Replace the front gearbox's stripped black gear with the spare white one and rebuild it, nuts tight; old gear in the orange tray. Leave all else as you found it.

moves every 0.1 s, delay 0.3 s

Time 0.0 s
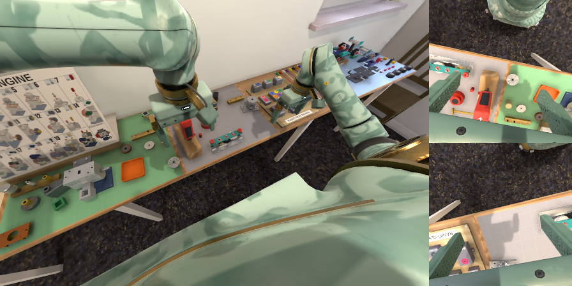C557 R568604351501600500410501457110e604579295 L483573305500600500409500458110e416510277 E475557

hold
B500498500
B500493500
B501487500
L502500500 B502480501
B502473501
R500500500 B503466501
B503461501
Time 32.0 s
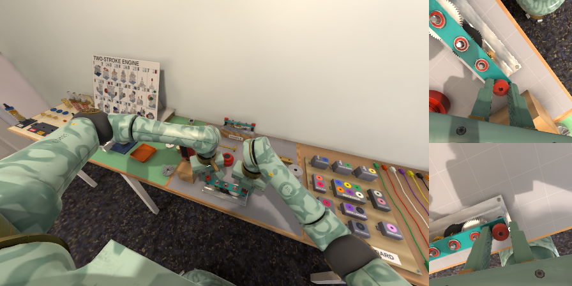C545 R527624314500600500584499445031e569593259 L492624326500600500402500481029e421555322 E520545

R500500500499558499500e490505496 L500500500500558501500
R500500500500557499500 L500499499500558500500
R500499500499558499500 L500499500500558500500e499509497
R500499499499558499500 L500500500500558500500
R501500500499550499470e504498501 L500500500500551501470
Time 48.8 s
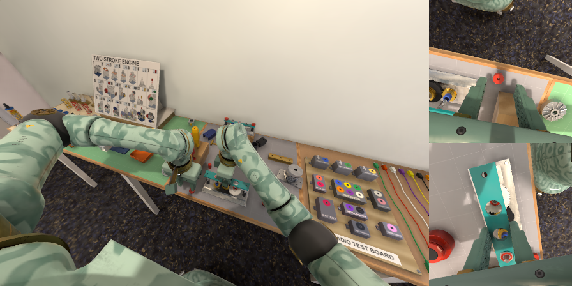C545 R509617321500600500466500406027e550589266 L474617314500600500406500535040e402551315 E520545

hold
hold
R510498496
R522497491 L502499500500503500503
R537497487 L511499500500517500500
R545497484500500500500 L522499500500533500500
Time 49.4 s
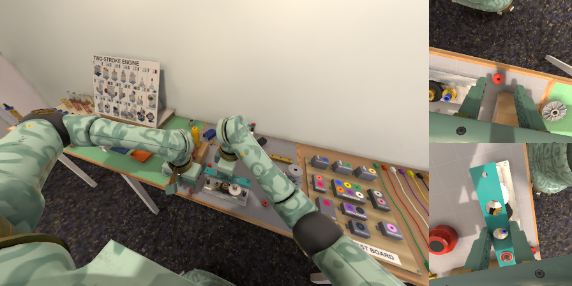C545 R509612321500600500466500406027e552585269 L474617314500600500406500535040e402551315 E520545

R551496482 L532500502500542501500e532511513
R552496481 L538500503500544501500
R552497481500500500500 L540500505500543500500
R552497481 L540500507500544500500
R552497481 L539500508500543500500
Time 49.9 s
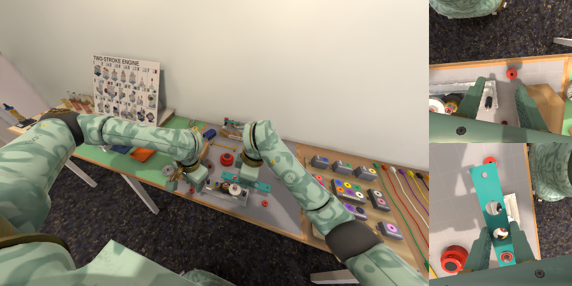C545 R528611314500600500466500406027e573586265 L482617314500600499427500568043e410553319 E520545

R553496481 L538502508500544500500
R551497481 L534509507500544499500
R547497483500500499500 L527516505501540499500
R537497487 L515523503501526499500
R525498490 L505524501
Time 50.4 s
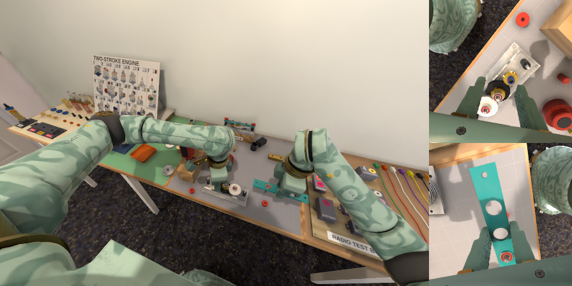C545 R554610304499600501466500406027e595586252 L502618318499600499497501600043e430558324 E520545

R513499495 L499520500
L498513500
L499506500
hold
L500499500500500500500
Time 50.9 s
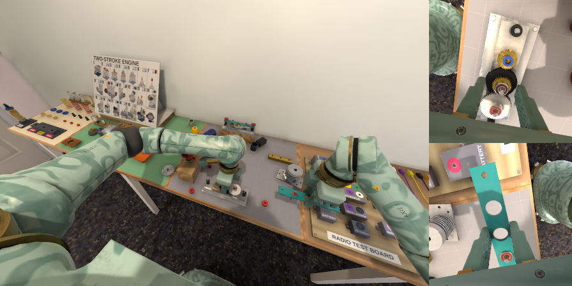C545 R571609298500600500466500406027e605585242 L510628319500600500535500594043e437567321 E520545

hold
hold
L500500501
L500500501500500500460
L500499501500500500460
L500499500500500500475
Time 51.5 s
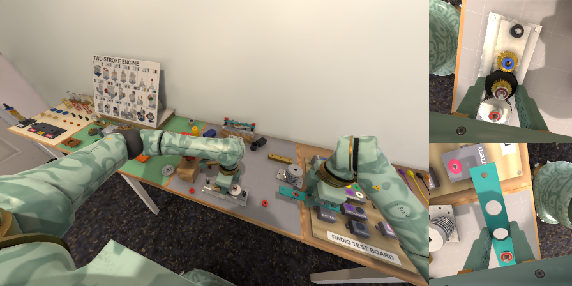C545 R571609299500600500466500406027e605585242 L510630319500600500535500594043e437568321 E520545

hold
hold
hold
hold
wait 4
L499499499
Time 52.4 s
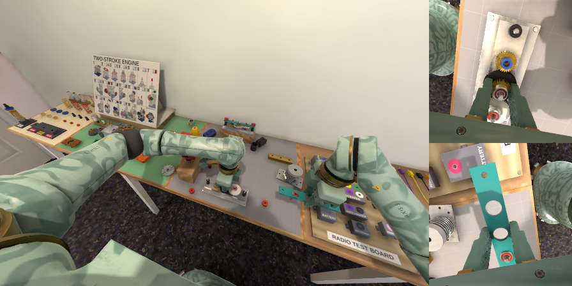C545 R571609298500600500466500406027e605585242 L510630320500600500535500594024e437567321 E520545

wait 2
L500499500
L500498500
L500495500
L500491499
L500489499
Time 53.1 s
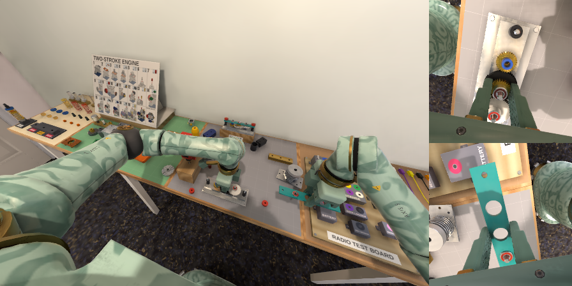C545 R571609298500600500466500406027e605585242 L510630320500600500535500594024e437567321 E520545

L500487499e500496502
L500479500
L501471501
R500499499 L508473505
L516480511
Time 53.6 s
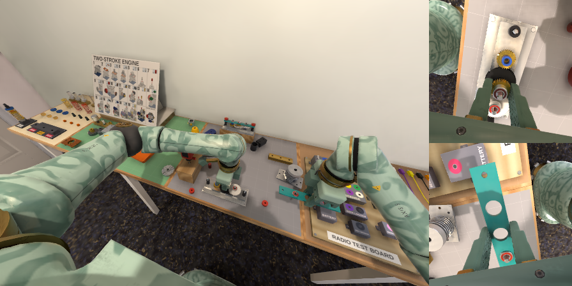C545 R571609298500600500466500406027e605585242 L510625320500600500535500594024e437565322 E520545

L526489519
L532497525
L531510524
L527522521
L518533513
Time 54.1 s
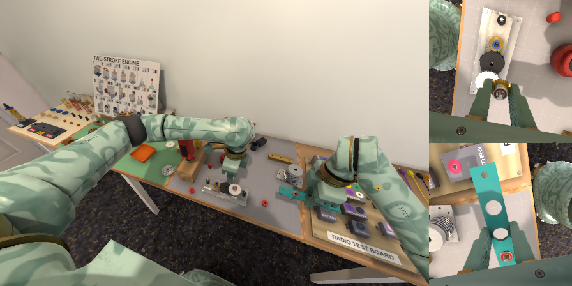C545 R571609298500600500466500406027e606585242 L516614324500600499535501594024e443558324 E520545

L510539507
L503538503
L500532500
L499523500
L500515499
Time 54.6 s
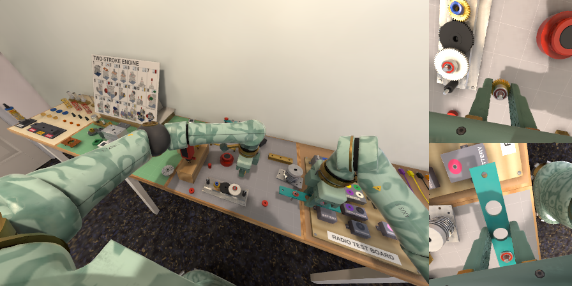C545 R571609298500600500466500406027e605585242 L528626333499600499535501594024e457565320 E520545

hold
L500502499
hold
hold
hold
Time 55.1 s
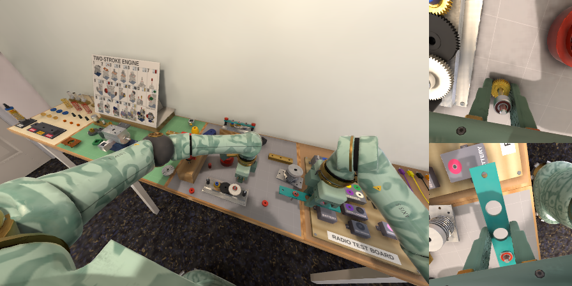C545 R571609298500600500466500406027e606585242 L528637334500600500535500594024e458571317 E520545

L499502499500500500510
hold
hold
L500496499
L500488499
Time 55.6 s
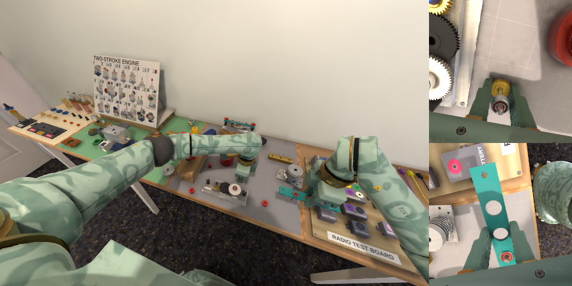C545 R571609298500600500466500406027e605585242 L528637334500600500535500594034e458571317 E520545

L500475500
L499465500500500500528
L497462495
L493463487
L487474475
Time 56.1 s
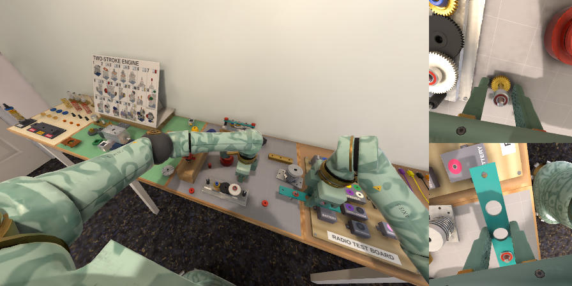C545 R571609298500600500466500406027e605585242 L528632333500600500535500594034e457568319 E520545

L480487465
L480503464
L483514470
L490522481
L496525492
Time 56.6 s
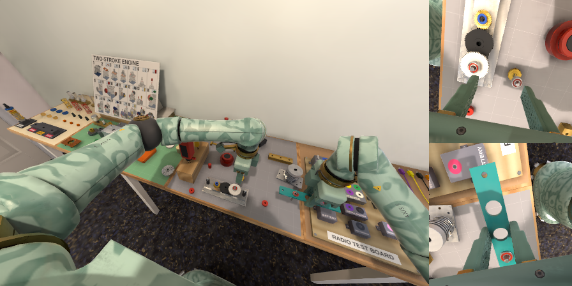C545 R571609298500600500466500406027e605585242 L523617325500600500535500594062e450561323 E520545

L499521498
L500514500
L500507500
hold
hold
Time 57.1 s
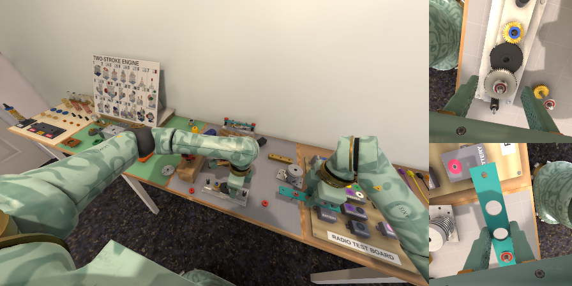C545 R571609298500600500466500406027e605585242 L518627316500600499535501594062e446567321 E520545

hold
L500500499501500500460
L499500499501500500460
L499500499500500500490
L500500500500500500490
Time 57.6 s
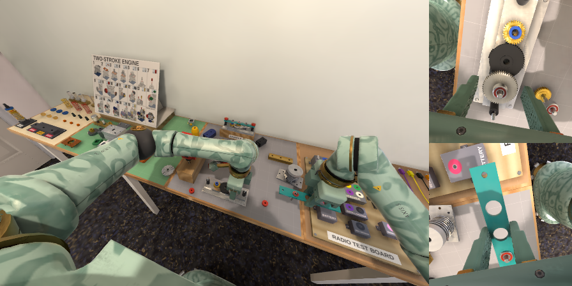C545 R571609298500600500466500406027e605585242 L518629316500600499535501594057e446568321 E520545

L500500500500500500490
hold
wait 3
L500495499
L500491499
L500487500
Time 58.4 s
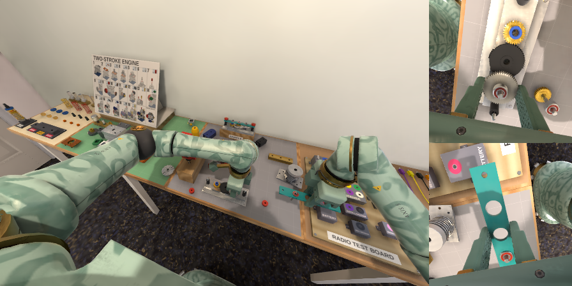C545 R571609298500600500466500406027e605585242 L518629316500600500535500594045e446568321 E520545

L500485500e500494502
L500476500
L502469500
L510473504
L521481509
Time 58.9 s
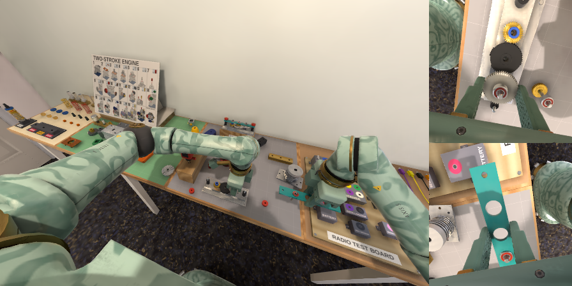C545 R571609298500600500466500406027e605585242 L518624316500600500535500594045e446566321 E520545

L533489515
L541496519
L542508519
L539519518
L527532512
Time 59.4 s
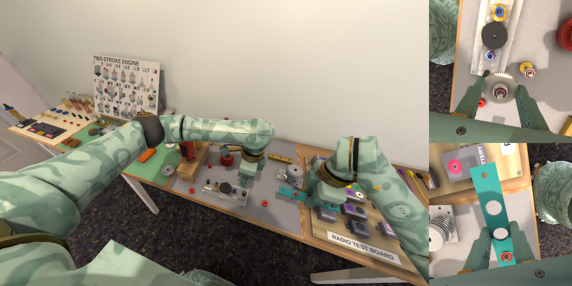C545 R571609298500600500466500406027e605585242 L528614321499600499535501594045e454558323 E520545

L515541507
L506540503
L501533501
L500523500
L499515500
